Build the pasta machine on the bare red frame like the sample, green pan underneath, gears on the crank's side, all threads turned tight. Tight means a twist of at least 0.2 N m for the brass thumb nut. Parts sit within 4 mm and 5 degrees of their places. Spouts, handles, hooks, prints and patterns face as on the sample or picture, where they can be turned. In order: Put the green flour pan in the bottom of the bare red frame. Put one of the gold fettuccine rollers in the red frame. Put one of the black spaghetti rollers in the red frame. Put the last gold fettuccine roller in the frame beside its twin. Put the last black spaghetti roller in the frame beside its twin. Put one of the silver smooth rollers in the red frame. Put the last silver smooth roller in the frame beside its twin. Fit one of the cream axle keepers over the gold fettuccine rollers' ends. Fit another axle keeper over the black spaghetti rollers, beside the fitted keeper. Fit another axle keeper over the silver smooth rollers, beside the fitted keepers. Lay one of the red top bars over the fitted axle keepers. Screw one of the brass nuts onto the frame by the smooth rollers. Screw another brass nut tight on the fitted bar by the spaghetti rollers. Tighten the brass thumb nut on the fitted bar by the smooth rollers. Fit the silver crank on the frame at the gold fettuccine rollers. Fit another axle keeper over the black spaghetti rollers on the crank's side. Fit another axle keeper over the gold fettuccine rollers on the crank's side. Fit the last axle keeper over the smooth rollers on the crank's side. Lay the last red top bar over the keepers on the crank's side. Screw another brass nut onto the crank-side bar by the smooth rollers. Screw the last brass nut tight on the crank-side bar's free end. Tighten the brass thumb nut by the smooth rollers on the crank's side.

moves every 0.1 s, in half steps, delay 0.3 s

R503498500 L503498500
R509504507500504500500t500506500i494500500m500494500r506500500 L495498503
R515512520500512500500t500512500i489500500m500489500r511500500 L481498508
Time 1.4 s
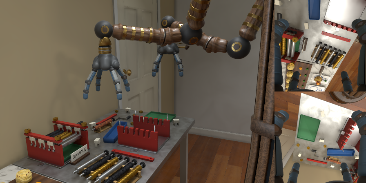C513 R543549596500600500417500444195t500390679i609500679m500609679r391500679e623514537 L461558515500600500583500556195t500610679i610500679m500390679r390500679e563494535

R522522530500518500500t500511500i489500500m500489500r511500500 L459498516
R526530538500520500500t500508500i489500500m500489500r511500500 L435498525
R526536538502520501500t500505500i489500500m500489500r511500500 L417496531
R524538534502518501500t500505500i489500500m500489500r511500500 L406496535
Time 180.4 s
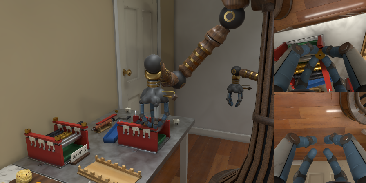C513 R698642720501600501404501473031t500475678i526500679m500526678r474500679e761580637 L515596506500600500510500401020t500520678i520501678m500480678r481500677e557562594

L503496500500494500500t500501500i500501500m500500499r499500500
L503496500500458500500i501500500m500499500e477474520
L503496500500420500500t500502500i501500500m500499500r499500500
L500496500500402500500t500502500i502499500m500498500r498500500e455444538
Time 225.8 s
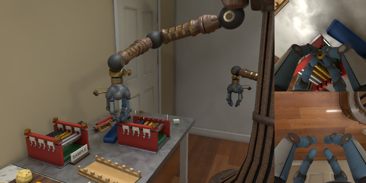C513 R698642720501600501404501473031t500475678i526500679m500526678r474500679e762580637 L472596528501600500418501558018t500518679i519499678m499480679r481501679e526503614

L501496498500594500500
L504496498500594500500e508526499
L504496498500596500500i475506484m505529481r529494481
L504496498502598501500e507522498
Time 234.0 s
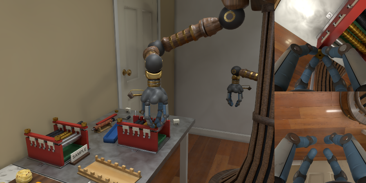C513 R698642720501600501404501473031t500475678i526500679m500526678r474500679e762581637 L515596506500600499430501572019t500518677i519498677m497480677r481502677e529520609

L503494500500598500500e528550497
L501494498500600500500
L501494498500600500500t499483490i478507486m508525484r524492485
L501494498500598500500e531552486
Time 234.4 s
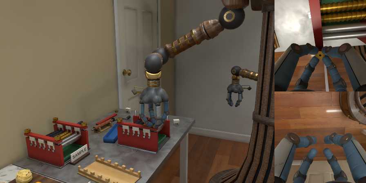C513 R698642720501600501404501473031t500475678i526500679m500526678r474500679e762580637 L515596506500600499497501600019t500518677i519499677m498480677r481501677e535532608

L501494498500598500500
L501494498500592500500
L501494498502558501500
hold
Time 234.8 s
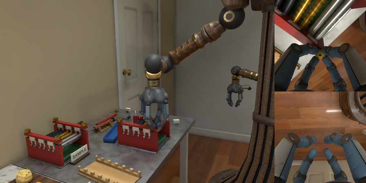C513 R698642720501600501404501473031t500475678i526500679m500526678r474500679e762581637 L515596506500600499566501575019t500519678i519500677m498480677r481501677e543544605

L501496498500504500500
Lt499483489i478509486m509524484r524491484
L503498500500500500500
hold
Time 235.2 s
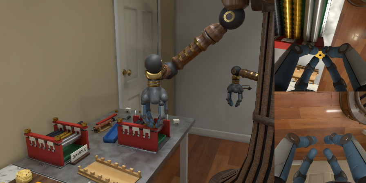C513 R698642720501600501404501473031t500475678i526500679m500526678r474500679e762581637 L515596506500600499588500548019t500519678i519499677m498481677r481502677e546548603

hold
Lt499483489m510524484r523490485
Lt499483489
L503496500502514501500t499483490i478510486
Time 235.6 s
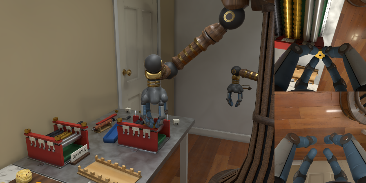C513 R698642720501600501404501473031t500475678i526500679m500526678r474500679e761581637 L516596506501600499587500549018t500519677i519499677m498481677r481501677e546548603

L501496498502548501500
L501494498502568501500
L501494498499546502500
L501496498499518502500t499482489i478514486m514524484r523486485
L500496500t499481489i477516486r523485486
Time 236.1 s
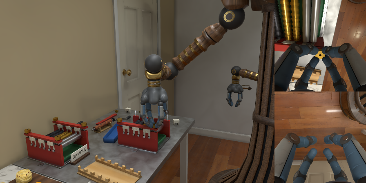C513 R698642720501600501404501473031t500475678i526500679m500526678r474500679e762581637 L516596506500600500596500529019t500519678i519498677m496481677r481503677e549553600

Lt499482489i477517485m515524484r522484486
Lt499488493i483509490m507517490r515492491
Lt500497498i496503498m502504498r503497498
Lt500501500i500500499m500499500r499500500
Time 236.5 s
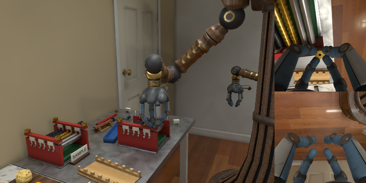C513 R698642720501600501404501473031t500475678i526500679m500526678r474500679e761581637 L516596505500600500599500516019t500520678i521496677m496481677r482504676e550554599

Lt500501500i501500500m500498500r498499500
Lt500501500i502501500m501498500r498499500
Lt500501499i503501500m501498500r498498499
Lt500503499i504500500m501496500r497498499
Lt500503499i502500500
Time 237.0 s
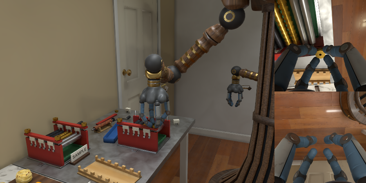C513 R698642720501600501404501473031t500475678i526500679m500526678r474500679e761581637 L515596506500600500599500515024t500523679i522496677m495479677r478505677e550554599

Lm500498500r498499500
Lt500502500i501501500m501499500r498499501
Lt500502501i502502501m503498501r498498502
Li503503501m503497501r497498502
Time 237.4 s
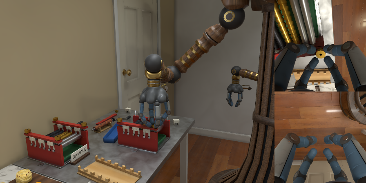C513 R698642720501600501404501474031t500475678i526500679m500526678r474500679e761581637 L515596506500600500599500515031t500526678i525496677m496475677r475503676e550554599

Lm503497501r498498501
hold
Li501501501m501499501r499499501
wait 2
Lt500504500i504500500m500496500r496500500
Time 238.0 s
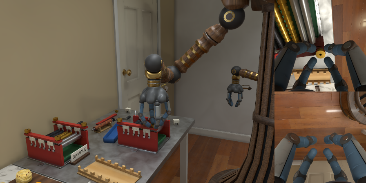C513 R698642720501600501404501473031t500475678i526500679m500526678r474500679e762581637 L515596506500600500599500515037t500528679i528500679m500472679r472500679e550554599

Lt500510500i510500500m500490500r490500500
Lt500511500i511500500m500489500r489500500
hold
hold
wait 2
